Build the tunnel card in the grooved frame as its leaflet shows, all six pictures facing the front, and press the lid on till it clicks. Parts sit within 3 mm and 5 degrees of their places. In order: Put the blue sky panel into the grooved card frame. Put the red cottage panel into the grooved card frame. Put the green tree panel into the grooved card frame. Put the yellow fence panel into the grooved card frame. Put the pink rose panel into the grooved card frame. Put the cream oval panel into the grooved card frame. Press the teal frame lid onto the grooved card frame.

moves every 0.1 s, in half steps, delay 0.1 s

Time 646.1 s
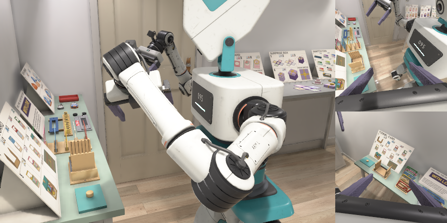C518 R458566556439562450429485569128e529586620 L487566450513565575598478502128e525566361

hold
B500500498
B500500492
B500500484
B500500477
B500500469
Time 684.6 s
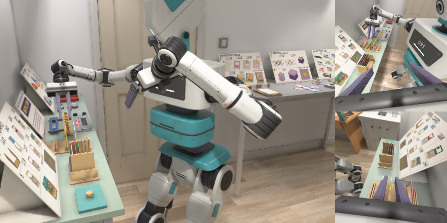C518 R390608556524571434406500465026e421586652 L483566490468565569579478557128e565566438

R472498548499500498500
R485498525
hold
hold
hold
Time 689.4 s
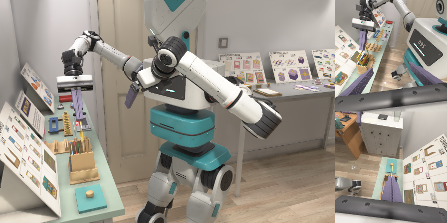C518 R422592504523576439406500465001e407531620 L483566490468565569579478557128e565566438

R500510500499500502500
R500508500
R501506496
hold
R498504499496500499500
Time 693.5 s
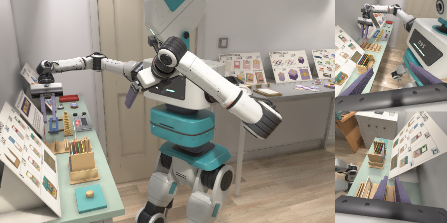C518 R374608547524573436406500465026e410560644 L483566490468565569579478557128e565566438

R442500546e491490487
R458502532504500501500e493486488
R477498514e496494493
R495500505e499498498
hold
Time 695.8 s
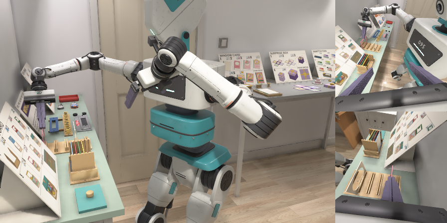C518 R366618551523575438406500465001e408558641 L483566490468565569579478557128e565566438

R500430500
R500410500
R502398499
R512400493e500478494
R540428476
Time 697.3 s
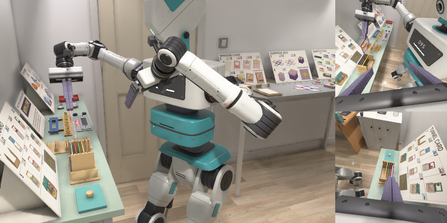C518 R412588521521579442406499465001e409539633 L483566490468565569579478557128e565566438

R564510433
R544510440
R526510453
R511506474499500498500
hold
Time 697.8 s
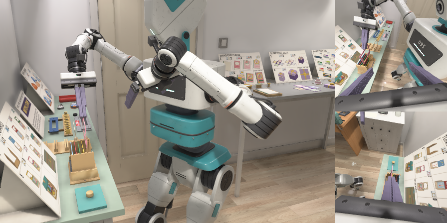C518 R425591506521580443406500465001e408527618 L483566490468565569579478557128e565566438

hold
hold
hold
R500504500
R500510500
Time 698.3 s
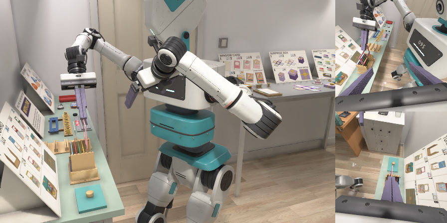C518 R425591505521579443406500465001e408528619 L483566490468565569579478557128e565566438

R499512502
R500510500
R500510500
R500512500
R501508498
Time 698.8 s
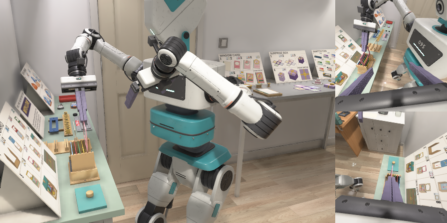C518 R425594505521579443406500465001e408528618 L483566490468565569579478557128e565566438

R501504496
R501504498498500499500
R498506501494500498500
R496508505492500498500
R498508506494500498500
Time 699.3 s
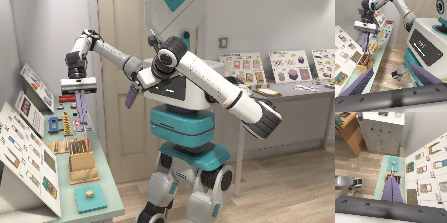C518 R425596506522577440406500465001e407531620 L483566490468565569579478557128e565566438

R498506506494500498500
hold
R499500502498500499500
R500500500
hold
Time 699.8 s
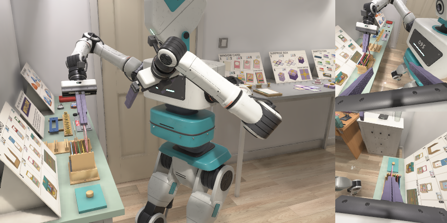C518 R425596506523575438406499465001e407533622 L483566490468565569579478557128e565566438

R500502500
R500512500
R499526502
R499544502
R500560500
R500560500
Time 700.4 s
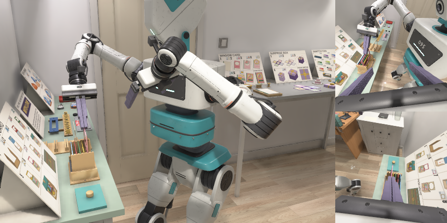C518 R425604507523575438406500465001e405535621 L483566490468565569579478557128e565566438

R498552499
R498538499
R499526502500500500513e493514496
R499514502e496508499
R500506500e498502499
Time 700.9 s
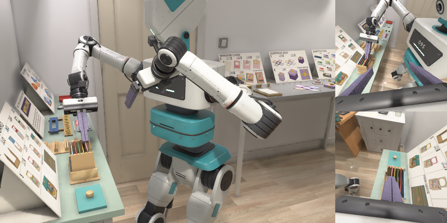C518 R425615507523575438406500465001e403537618 L483566490468565569579478557128e565566438

hold
hold
hold
R494484513500500500508
R486472529500500500512
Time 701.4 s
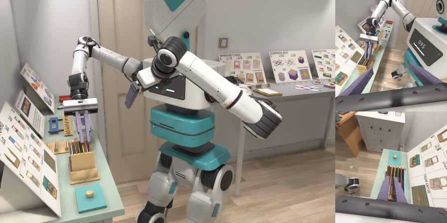C518 R424614507523575438406499465022e404538620 L483566490468565569579478557128e565566438

R474472557
R462478579499500498500
R454486589497500497500
R453494595496500499500
R455496595498500499500
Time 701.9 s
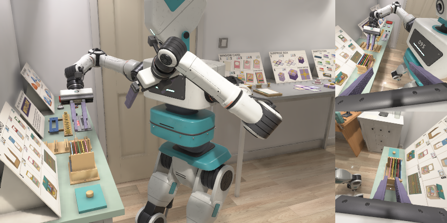C518 R414609529523572435406499465026e412563646 L483566490468565569579478557128e565566438

R455498595498500499500e554640546
R453500595e553608527
R452500597501500498500e547582517
R451496594499498498500
R456500592
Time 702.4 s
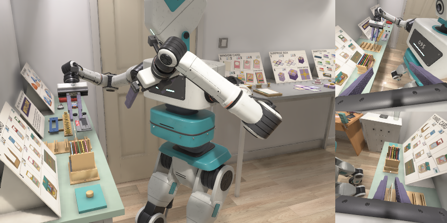C518 R402608555525570433406499465026e426593654 L483566490468565569579478557128e565567438

R466498571500500500500
R476498549
R487500525
hold
hold
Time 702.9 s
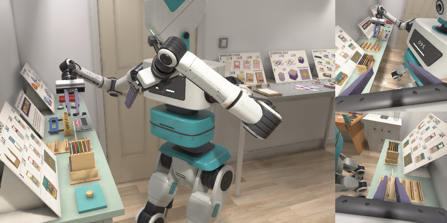C518 R397607567525569432406499465026e429597655 L483566490468565569579478557128e565566438

hold
R501510496
R502520492
R503534488
R504542485501500498494
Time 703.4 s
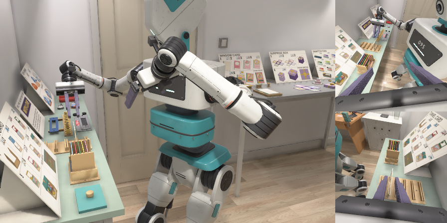C518 R397612565525570433406499465026e430599655 L483566490468565569579478557128e565566438

R505538489
R504526493
R501514496
hold
hold
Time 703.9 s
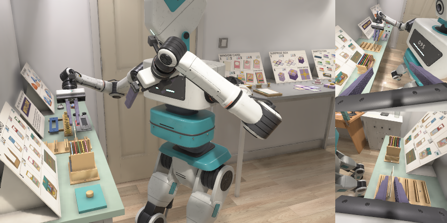C518 R398618563525570433406500465020e432600655 L483566490468565569579478557128e565566438

R499498502499500502480
hold
R500500500
hold
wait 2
R500484500
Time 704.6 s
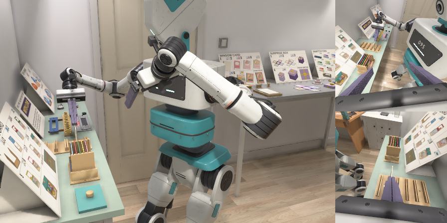C518 R398618563525570433406500465001e432600655 L483566490468565569579478557128e565566438

R501464498
R502440494e478470498
R505420491e469458498
R512412478
R521414462
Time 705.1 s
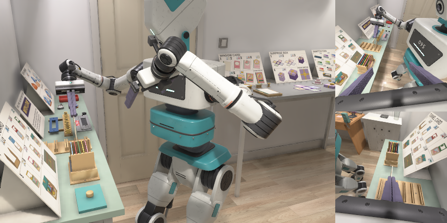C518 R398603562525570433406500465001e425592654 L483566490468565569579478557128e565566438

R532428445502500501500
R542448431
R547470420502500501500
R551486414502500501500
R553496413502500501500
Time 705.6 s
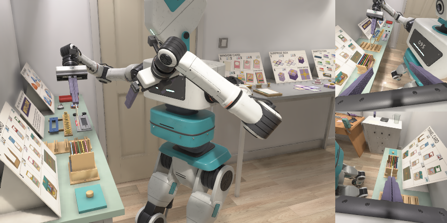C518 R409588543524572435406500465001e414570649 L483566490468565569579478557128e565566438

R553500413502500501500
R551502413502500501500e477398450
R549504414502500501500
R544506417
R538508423
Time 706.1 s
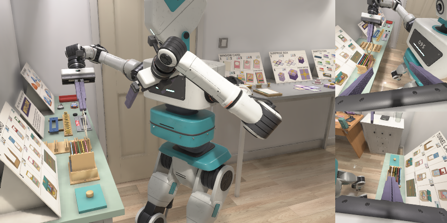C518 R423588519524575439406501465001e408541634 L483566490468565569579478557128e565566438

R527510439498502501500
R516508457
R508504477498500499500
hold
hold
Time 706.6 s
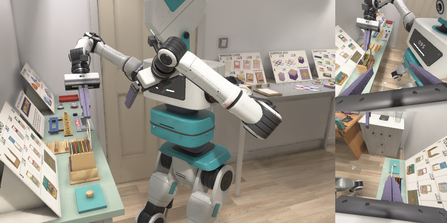C518 R429590507523575438406500465001e407533623 L483566490468565569579478557128e565566438

R498500499
hold
R500504500
R500510500
R500512500
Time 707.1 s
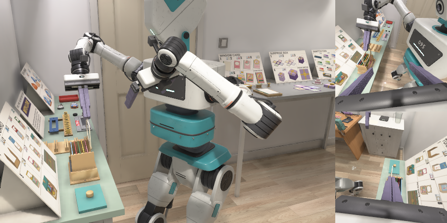C518 R428591507523575438406500465001e407533623 L483566490468565569579478557128e565566438

R500512500
R500512500
R498510499
R499508498
R501504496
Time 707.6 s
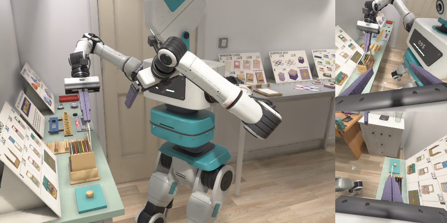C518 R428594507523575438406500465001e406534623 L483566490468565569579478557128e565566438

R501504498498500499500
R499506502494500498500
R496506505492500498500
R498506508492500498500
R498506506494500498500
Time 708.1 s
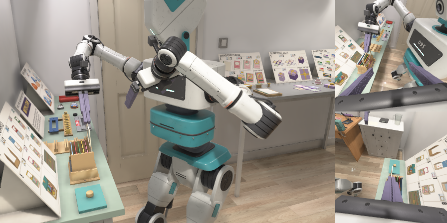C518 R428595507524571434406500465001e406537626 L483566490468565569579478557128e565566438

R499504502496500499500
hold
hold
hold
R499514502
R499530502
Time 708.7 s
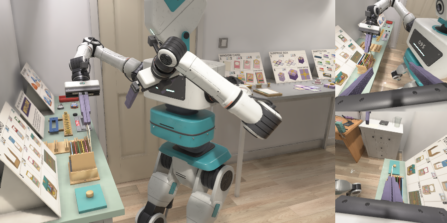C518 R428596508525570433406500465001e406539627 L483566490468565569579478557128e565566438

R499548502e491518495
R499558502
R498558499
R500550500
R500540500
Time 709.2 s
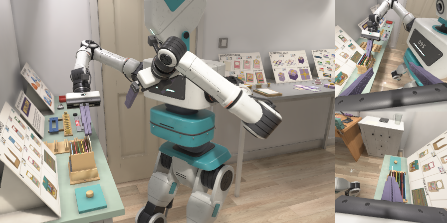C518 R428610508525570433406500465001e403543625 L483566490468565569579478557128e565566438

R498528499500500500513
R498512499
hold
R500500500
hold
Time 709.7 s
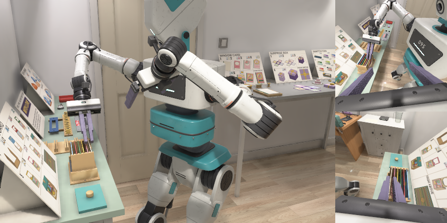C518 R428615508525570433406500465014e403543624 L483566490468565569579478557128e565566438

R500500500
hold
hold
R498480508500500500506 L493512496498494499496
R493460519500500500517 L482524489498486501487
R484444541 L474538482496476501500
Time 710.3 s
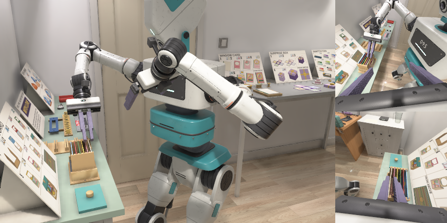C518 R427611510525570433406500465014e404544628 L481568489464565567576479561128e567567438

R477434562500500500525 L465550476494468500478
R470440579 L459558474494466500500
R467452590502500499508 L460560472494464500491
R466458592502500499500 L461558470492464500500
R465460588500498500503 L461558470491464502491
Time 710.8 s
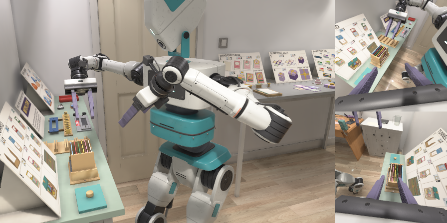C518 R419595532524570433406500466047e414568649 L470584482446569548552484584097e574571439

R472470571e525566522 L461560470493464502500
R482480549e514530508 L463558469494464500491
R491490525504500499500 L463558469492462500500
L463558469492462500491
L465558469492464500500
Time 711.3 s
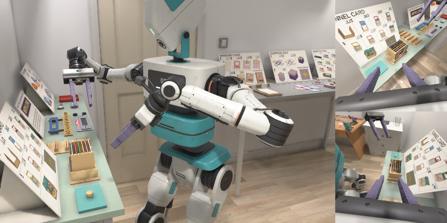C518 R415590543525570433406500465050e417578652 L460601473433571521520490598070e574574440

L465558469491464502491
L465558469493464502500
L465558469494464500491
L467556470492464500500
L469552471491466502496e454526502
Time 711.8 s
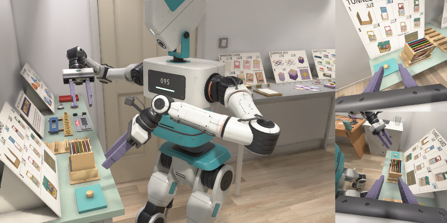C518 R415590543525570433406500465050e417578652 L450617465431572493486497599052e564581439

L477540477494474500500
L486528484496482501500
L492516492498490501500
hold
hold
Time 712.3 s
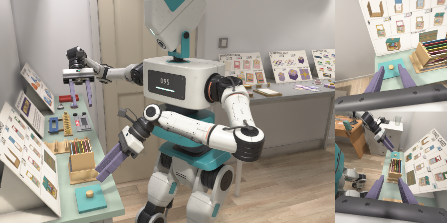C518 R415590543525570433406500465050e417578652 L446623462432570480472500596048e558585440

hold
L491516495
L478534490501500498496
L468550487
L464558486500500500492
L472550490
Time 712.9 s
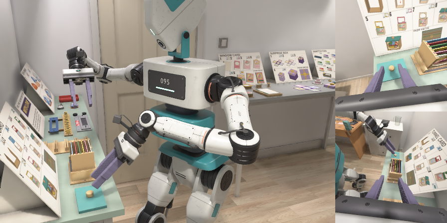C518 R415590543525570433406500465050e417578652 L441632460433571480472500596048e553590442

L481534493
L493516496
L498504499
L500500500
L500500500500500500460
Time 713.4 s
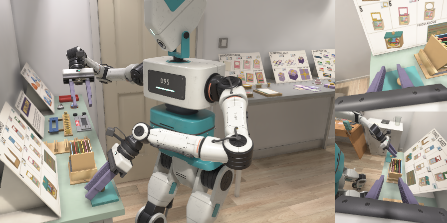C518 R415590543525570433406500465050e417578652 L437638458432571480472500596040e552592443

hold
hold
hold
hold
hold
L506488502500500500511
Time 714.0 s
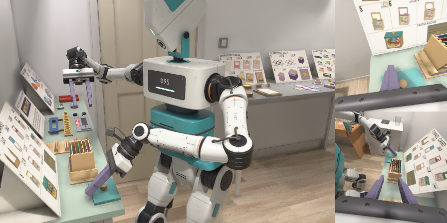C518 R415590543525570433406500465050e417578652 L437638458432571480472500596000e552592443

L513476506500500500534
L526464518
L538460529500498500540e519480491
L547472540500498500540e521486493
L550490545500498500535e521500500
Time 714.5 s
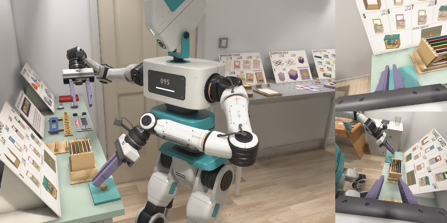C518 R415590543525570433406500465050e417578652 L446630464432571480471500596034e556589441

L539498538e514504502
L527500524
L513502512
hold
hold
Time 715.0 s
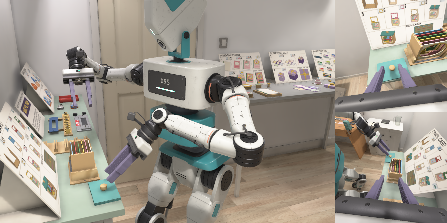C518 R415590543525570433406500465050e417578652 L452630470432571479470500596047e559589441

L492510498
L485520496500500500495
L479528494
L476532495500500500492
L483528495
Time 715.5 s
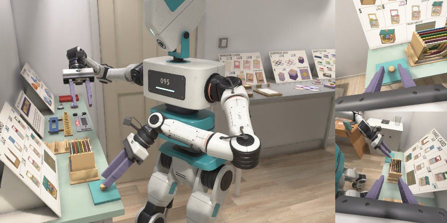C518 R415590543525570433406500465050e417578652 L448635469433571479470500596047e556592443

L488522497
hold
L500504500
hold
L500500500500500500460
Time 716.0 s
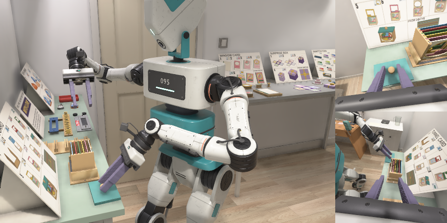C518 R415590543525570433406500465050e417578652 L446638469432571479470500595039e556594443

hold
hold
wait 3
L500482500
L500462500
L500438500
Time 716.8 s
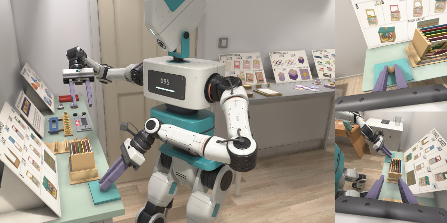C518 R415590543525570433406500465050e417578652 L446634469432571479470500596022e555592443

L498418499e485454486
L499406502
L497404503
L482416520501502498500
L463432542503502497500
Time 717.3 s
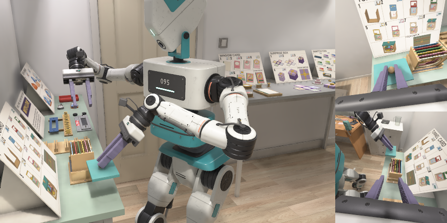C518 R415590543525570433406500465050e417578652 L445612470432571479471500596022e548580440

L448462560505502495500
L438490572505502495500e403484527
L435502575507502498500e410492533
L435504575507504498500e414496540
L438510572505504497500e422496543
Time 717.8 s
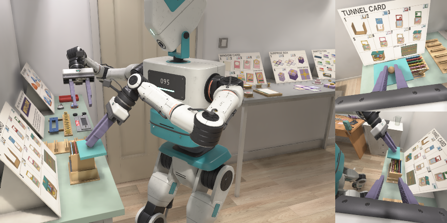C518 R415590543525570433406500465050e417578652 L430606488435575485473496596022e522575448

L444512565504502499500e434502542
L457512548e453506535
L472512532
L485508517
hold
